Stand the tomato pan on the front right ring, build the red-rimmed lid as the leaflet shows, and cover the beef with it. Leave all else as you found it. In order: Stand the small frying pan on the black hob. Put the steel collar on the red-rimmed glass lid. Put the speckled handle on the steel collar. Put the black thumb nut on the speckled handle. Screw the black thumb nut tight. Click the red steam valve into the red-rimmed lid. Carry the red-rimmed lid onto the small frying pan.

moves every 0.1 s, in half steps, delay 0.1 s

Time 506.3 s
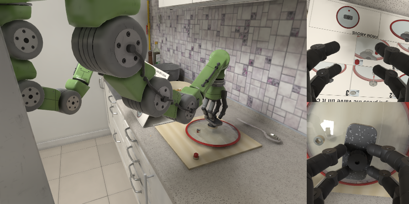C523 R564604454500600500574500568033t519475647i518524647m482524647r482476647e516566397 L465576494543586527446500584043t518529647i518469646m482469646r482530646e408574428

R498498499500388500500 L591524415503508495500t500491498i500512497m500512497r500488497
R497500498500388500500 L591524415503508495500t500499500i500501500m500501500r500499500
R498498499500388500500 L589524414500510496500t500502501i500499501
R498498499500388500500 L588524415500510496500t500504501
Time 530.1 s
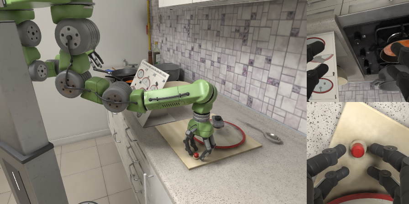C523 R539621411500600501424500565029t518478647i518523647m482521647r482479647e463564421 L401571589547588507487500599090t519552647i518446646m482447647r482553646e360559522

Ri500494500m500495500r500506500
Rt500505500i500494500m500494500r500506500
Rt500505500i500494500m500495500r500506500
Rt500501500i500499500m500495500r500506500
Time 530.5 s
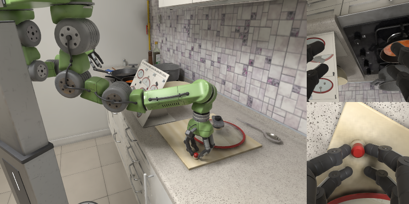C523 R539621411500600500424500565015t518485647i518516647m482514647r482486647e463564421 L401571589547588507487500599090t519552647i518446646m482447647r482553646e360559522

Ri500499499m500494500r500506500
Rt500499499m500494500r500506500
Rm500494500r500506500
Rt500510497i500487495m500489495r500511495
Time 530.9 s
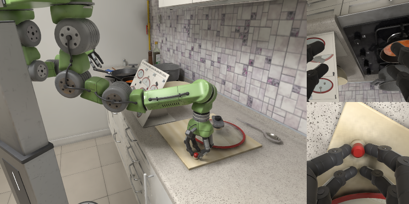C523 R539621411500600500424500565016t518484647i518516647m482508647r482493647e463564421 L401571589547588507487500599090t519552647i518446646m482447647r482553646e360559522

Rt500527486i500464479m500467477r500533477
Rt500539473i500449458m500453455r500547454
R498488499t500541468i500445449m500451448r500549447
R498470499t500540470i500445450m500452450r500548449
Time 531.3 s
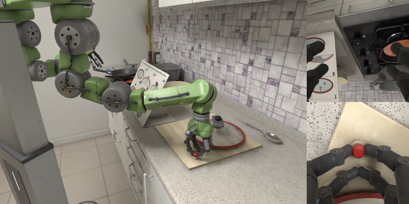C523 R539621411500600500424500565010t518488645i518515646m482505645r482496645e463564421 L401571589547588507487500599090t519552647i518446646m482447647r482553646e360559522

R500448504500494500500t500539471
R500428516500484500500r500548450
R503434539500462500500
R507462567500432500500
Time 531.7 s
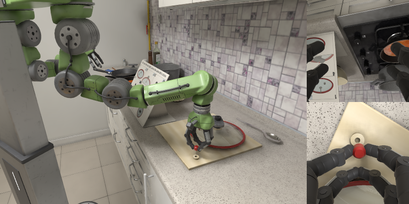C523 R539610413500600500419500558010t518489645i518515646m482505645r482496645e464558422 L401571589547588507487500599090t519552647i518446646m482447647r482553646e360559522

R510488587500412500500e511490525
R510498591500406500500
R509500588500404500500
R509498584500404500500
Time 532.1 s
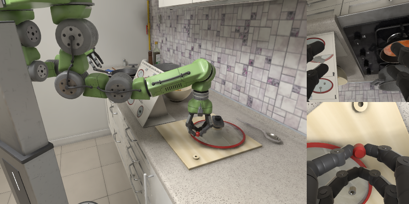C523 R541607431500600499400500499010t518489645i518515646m482505645r482496645e466556427 L401571589547588507487500599090t519552647i518446646m482447647r482553646e360559522

R511498580501406498500e519498527 Le500498500
R510498578501406498500
R509498568500416500500
R507498555502430501500
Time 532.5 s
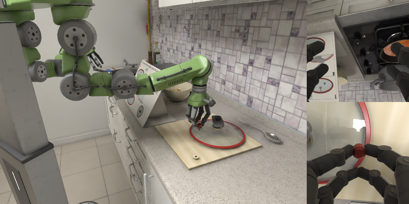C523 R544607448500600499423499436010t518489645i518515646m482505645r482496645e470554433 L401571589547588507487500599090t519552647i518446646m482447647r482553646e360559522

R505500535503454499500
R503498515501478498500
R499498502
hold
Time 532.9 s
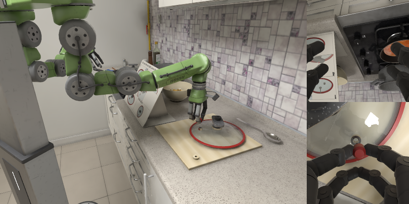C523 R545607455500600499444499417010t518489645i518515646m482505645r482496645e471553435 L401571589547588507487500599090t519552647i518446646m482447647r482553646e360559522

hold
hold
R502510501501502503500
R503520502500502504500
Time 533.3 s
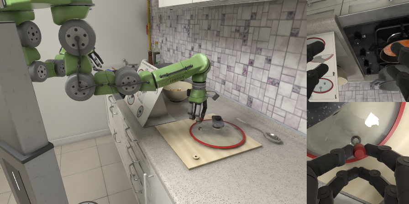C523 R545607454500600499444500417010t518489645i518515646m482505645r482496645e471553435 L401571589547588507487500599090t519552647i518446646m482447647r482553646e360559522

R503522502500500504500
R503520502
R502518501
R498514499500500500500
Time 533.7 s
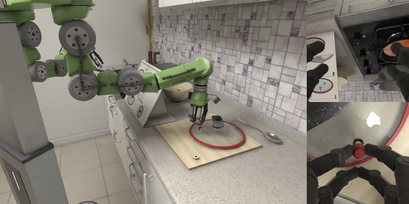C523 R546612455497600499443498418010t518489645i518515646m482505645r482496645e474555435 L401571589547588507487500599090t519552647i518446646m482447647r482553646e360559522

R497506498
Rt500538473i500445449
hold
hold
hold
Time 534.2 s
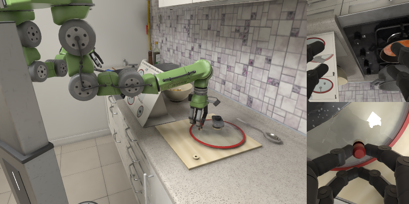C523 R546614455497600499443498418010t518489645i518515646m482505645r482496645e474555435 L401571589547588507487500599090t519552647i518446646m482447647r482553646e360559522

hold
R498500499
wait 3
R499502497
R499506497
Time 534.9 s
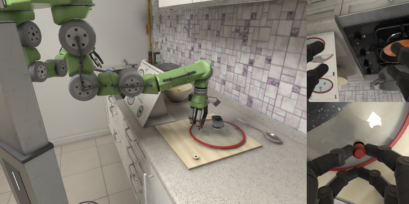C523 R546614455497600499443498418010t518489645i518515646m482505645r482496645e474555435 L401571589547588507487500599090t519552647i518446646m482447647r482553646e360559522

R498510499
R498514499
R498518499
R498524499
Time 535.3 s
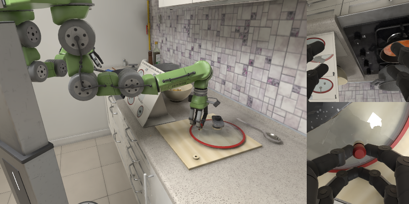C523 R546615455498600499443498418010t518489645i518515646m482505645r482496645e474556435 L401571589547588507487500599090t519552647i518446646m482447647r482553646e360559522

R498530499
R498532499
R497530498t501538471i500445452
hold
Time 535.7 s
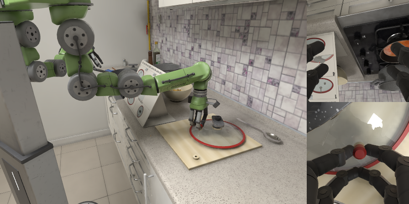C523 R546616455499600499443498418010t518490644i518516645m482505645r482496645e474557435 L400571589548588507487500599090t519552647i518446646m482447647r482553646e360559522

R498516496
R498506496
R498500496
R498496496
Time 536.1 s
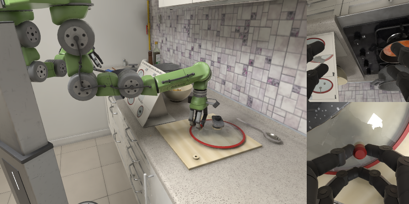C523 R546616455498600498443498418010t519490644i518516645m482505645r482496645e473557435 L401572589547588506487500599090t519552647i518446646m482447647r482553646e360559522

R498492496
R498490496
Rt499535475i500448458m500455457r500545456
Rt499538472i500445452m500452451r500548450
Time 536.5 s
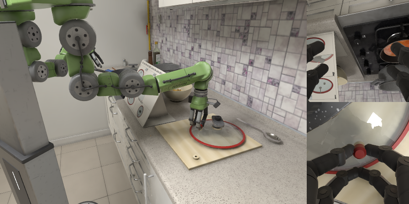C523 R546616455497600499443497418010t519490644i518516645m482505645r482496645e474556435 L401571589547588507487500599090t519552647i518446646m482447647r482553646e360559522

R497496501500500500500t499538471
hold
hold
R498498499t500531480i500453468m500459466r500541465
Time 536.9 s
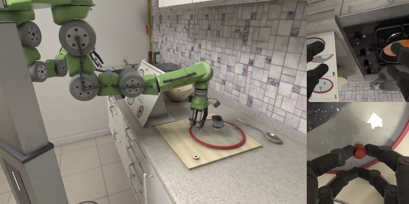C523 R546615455497600499443497418010t518490644i518516645m482505645r482496645e474556435 L401571589547588507487500599090t519552647i518446646m482447647r482553646e360559522

R498500499t500511495i500481493m500483491r500517491
Rt500499500i500500501m500500501r500500501
Rt500499500i500501500m500501500r500499500
R498496499t500499499i500501499m500501499r500499499
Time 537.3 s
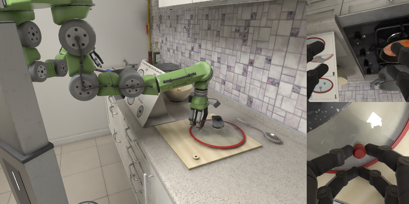C523 R546616455497600499443497418015t518487645i518517647m482507646r482494646e474556435 L401571589547588507487500599090t519552647i518446646m482447647r482553646e360559522

R498492499t500499499i500501499m500501499r500499499
R498472499t500495500i500505500m500506500r500494500
R497450498t500487502i500512500m500517501r500483501
R497430498t500482502i500516500m500522501r500477501
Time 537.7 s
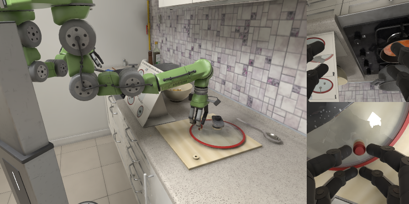C523 R547610455497600499443498418026t518481645i518523646m482513646r482487646e474554435 L401571589547588507487500599090t519552647i518446646m482447647r482553646e360559522

R498420499502506501500t500480501i500518500m500523501r500476501
R504426498502532504500t501485500i500513500m500518500r500482500
R509444496506562506500t501493500i500507500
R515468497508582507500i500501500
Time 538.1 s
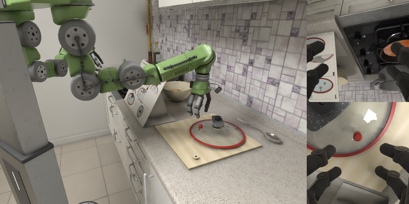C523 R547596455496600502426498432063t519461646i518540646m482537647r482463647e476547435 L401571589547588507487500599090t519552647i518446646m482447647r482553646e360559522

R515490497509588505500
R515498497510590503500r500499500
R513500498511592502500
R511498497512592500500
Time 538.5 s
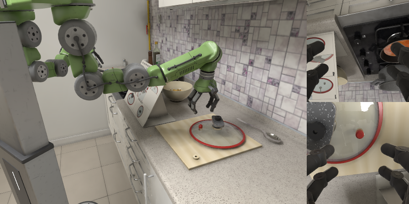C523 R551594455497599512400498491063t519461647i518539646m482539646r482462647e479552433 L401571589547588507487500599090t519552647i518446646m482447647r482553646e360559522

R511500497513592498500
R513500498511592497500
R512500500509594496500e485536498 Le501498503
R512498500508594493500
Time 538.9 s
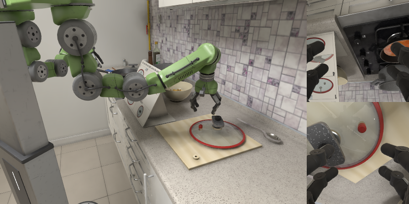C523 R554595455510598517416499555063t519461647i518539646m482539646r482461647e477560432 L401571589547588507487500599090t519552647i518446646m482447647r482553646e360559522

R512498500508592491500
R513498501506592490500
R513500501505592491500
R512500503503592490500
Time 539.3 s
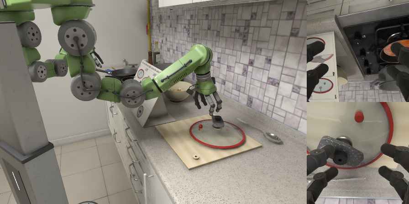C523 R558595455526596510468499595063t519461647i518539646m482539646r482461647e474567434 L401571589547588507487500599090t519552647i518446646m482447647r482553646e360559522

R513498501502594489500
R514498504500594488500
R514498504497594489500
R515498502496592491500
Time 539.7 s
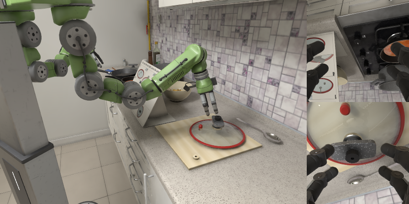C523 R561595455533594489534499594063t519461647i518539646m482539646r482461647e475569439 L401571589547588507487500599090t519552647i518446646m482447647r482553646e360559522

R517498503494592490500
R517500503493592492500
R517500503492594493500
R518498501491592495500
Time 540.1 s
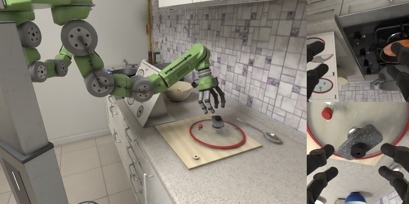C523 R565595455522591465585500552063t519461647i518539646m482539646r482461647e485563447 L401571589547588507487500599090t519552647i518446646m482447647r482553646e360559522

R518498501490590497500
R516498500492582498500
R513496498494568499500e562424520
R505494499497540498500e538448510
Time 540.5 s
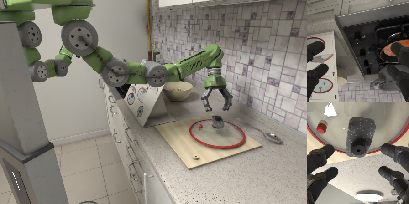C523 R568595455497588452600500496063t519461647i518539646m482539646r482461647e499548453 L401571589547588507487500599090t519552647i518446646m482447647r482553646e359559521

hold
R496498500
hold
hold
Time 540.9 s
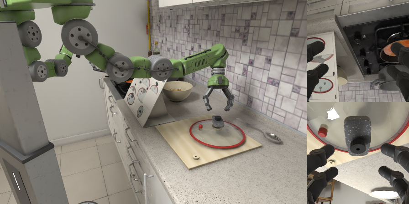C523 R568594455495588452599500489063t519461647i518539646m482539646r482461647e501546454 L401571589547588507487500599090t519552647i518446646m482447647r482553646e359559521

R498516499500500500500
R498534499
R498544499
R497540501
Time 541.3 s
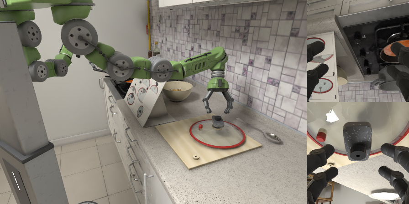C523 R569601455495588452599500489063t519461647i518539646m482539646r482461647e501549454 L401571589547588507487500599090t519552647i518446646m482447647r482553646e359559521

R497532501
R496524500
R497512498
R497502498
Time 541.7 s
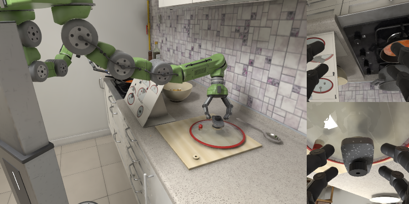C523 R569606456495588452599500489063t519461647i518539646m482539646r482461647e501551454 L401571589547588507487500599090t519552647i518446646m482447647r482553646e359559521

hold
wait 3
R495496497
hold
hold
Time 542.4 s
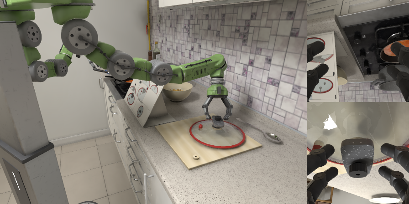C523 R569606456495588452599500489063t519461647i518539646m482539646r482461647e501551454 L401571589547588507487500599090t519552647i518446646m482447647r482553646e360559521

hold
Rt500505500i500495500m500495500r500505500
hold
Rt500505500i500495500m500495500r500505500
Rt500505500i500495500m500495500r500505500
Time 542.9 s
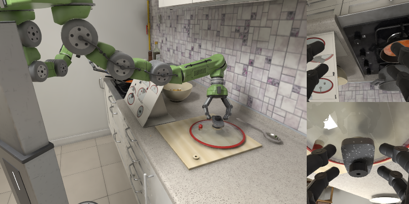C523 R569606455495588452599500489055t519465647i518535647m482535646r482465647e501551454 L401571589547588507487500599090t519552647i518446646m482447647r482553646e360559521

Rt500505500i500495500m500495500r500505500
Rt500505500i500495500m500495500r500505500
Rt500505500i500495500m500495500r500505500
Rt500505500i500495500m500495500r500505500
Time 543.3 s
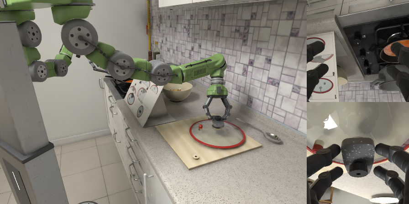C523 R569606455495588452599500489043t519471647i518530647m482530646r482470647e501551454 L401571589547588507487500599090t519552647i518446646m482447647r482553646e360559521

Rt499500500i500499500m500495500r500505500
Rm500495500r500505500
Rm500495500r500505500
Rm500495500r500505500
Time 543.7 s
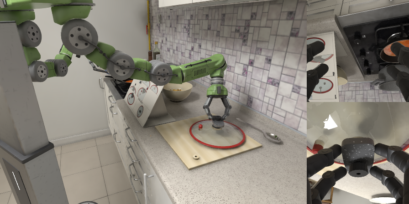C523 R569606455495588452599500489043t518471647i518530647m482524646r482476647e501551454 L401571589547588507487500599090t519552647i518446646m482447647r482553646e360559521

Rm500495500r500505500
Rm500495500r500505500
Rt501501500i500498500m500499500r500501500
Rt501519494i500473491m500475489r500525489
Rt500536484i500452474m500455471r500545470
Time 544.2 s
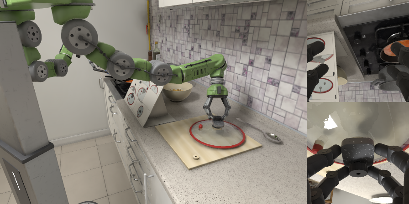C523 R569606455495588452599500489042t518472647i518529647m482520647r482480647e501551454 L401571589547588507487500599090t519552647i518446646m482447647r482553646e360559521

Rt500545473i500441457m500445453r500555452
R496490500r500554454
R496476500t500543474m500446455r500553455
R496458502t500542475
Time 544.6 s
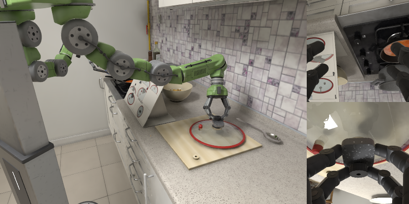C523 R568606455495588452599500489036t519475645i518527646m482519645r482483645e500551454 L401571589547588507487500599090t519552647i518446646m482447647r482553646e360559521

R493442508500498500500
R485434526500496500500
R474440552500494500500
R466450575500492500500
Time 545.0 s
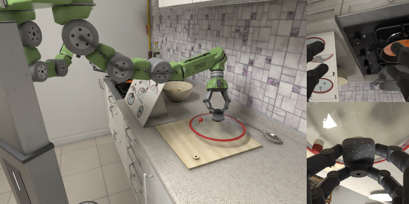C523 R567596459496588453600500491036t519475645i518528646m482519646r482483645e499546456 L401571589547588507487500599090t519552647i518446646m482447647r482553646e359559521

R462454585498490499500
R461456586497488501500
R461456586499488502500
R461456584500488500500
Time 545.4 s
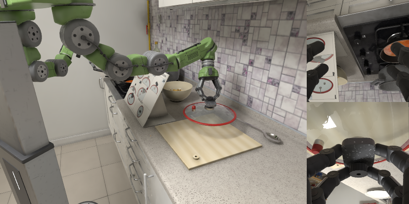C523 R560587477500588452600500499036t519475645i518528646m482519646r482483645e495539466 L401571589547588507487500599090t519552647i518446646m482447647r482553646e360559521

R461456584500486500500e480442546 Le501502503
R460456581500480500500
R461454579500470500500
R463460571500460500500
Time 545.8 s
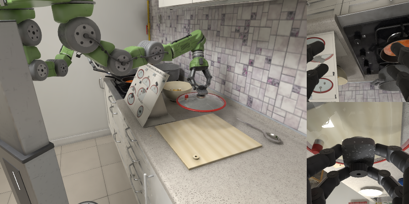C523 R553579495506588452599500512036t519475645i518528646m482519646r482483645e490531475 L401571589547588507487500599090t519552647i518446646m482447647r482553646e359559521

R470460559500452500500
R474466545500448500500
R480470535500448500500
R481472528500448500500
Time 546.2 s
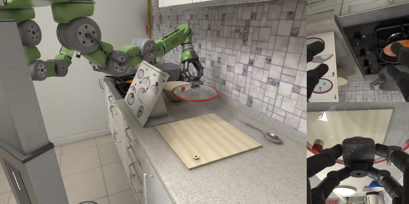C523 R548572507522588457589500546036t519475645i518528646m482519646r482483645e482532477 L401572589547588506487500599090t519552647i518446646m482447647r482553646e359559521

R482472527500448500500
R484474523500452500500
R489478519500462500500
R491486511500476500500
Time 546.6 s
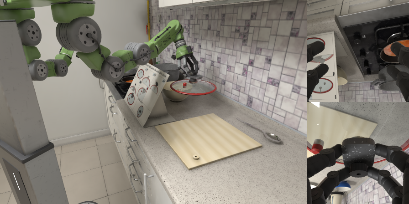C523 R546568513535588468567500574036t519475645i518528646m482519646r482483645e476536476 L401571589547588507487500599090t519552647i518446646m482447647r482553646e359559521

R495490504500488500500
hold
hold
R498496496499502497500
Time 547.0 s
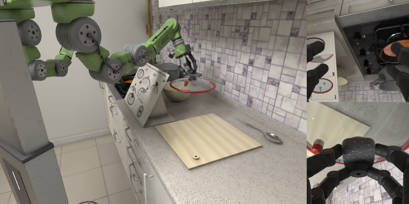C523 R546567515537588471561500579036t519475645i518528646m482519646r482483645e476536475 L401571589547588507487500599090t519552647i518446646m482447647r482553646e359559521

hold
hold
hold
B501502500
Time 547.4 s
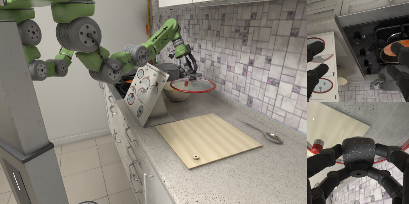C523 R546567514538588471561500579036t519475645i518528646m482519646r482483645e475537475 L401571589547588507487500599090t519552647i518446646m482447647r482553646e359559521

Rt499542475i501442457m501446455r501553456 B503507498
B506513496
B510520493
B513527491
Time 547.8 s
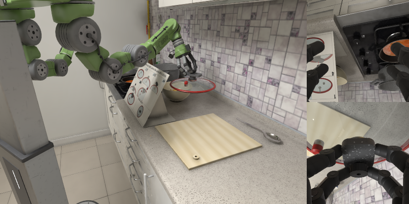C523 R545567516537588471562500578036t518475645i518527646m482519646r482483645e473536479 L401571592547588507488499599090t519552647i518446646m482447647r482553646e358559526

B516534490
B518539488
B521544486
B524549484
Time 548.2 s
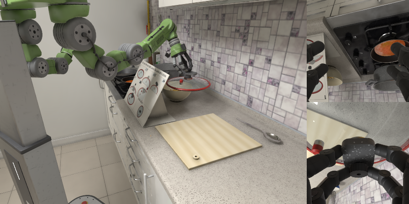C523 R538567525537588469564500576036t518475645i518527646m482519646r482483645e466536491 L397572606547588505491500600090t519552647i518446646m482447647r482553646e352559542

B526554483
B528557482
B529561481
B531564480
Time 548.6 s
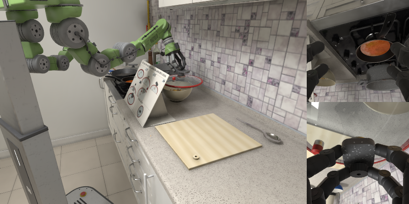C523 R530567539535588468568500573036t518475645i518527646m482519646r482483645e455536509 L393571626548588502496500600090t519552647i518446646m482447647r482553646e345559567

B532565479
B532566479
B532567479
B533567479
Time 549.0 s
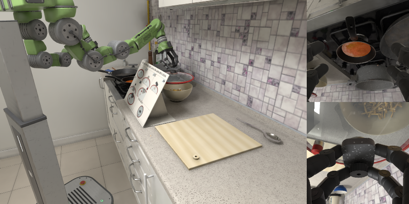C523 R521567557533588465573500569036t518475645i518527646m482519646r482483645e444536531 L389572653548588499502500600090t519552647i518446646m482447647r482553646e337559595

B533566478
B532565479
B530562480
B529560481
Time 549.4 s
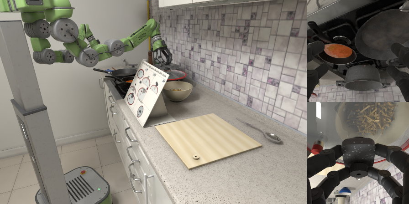C523 R513567575531588463577500564036t518475645i518527646m482519646r482483645e435536554 L387572678548588496508500600090t519552647i518446646m482447647r482553646e332559624

B527556482
B525552484
Ri501442457r501552457 B522547485
B520542487
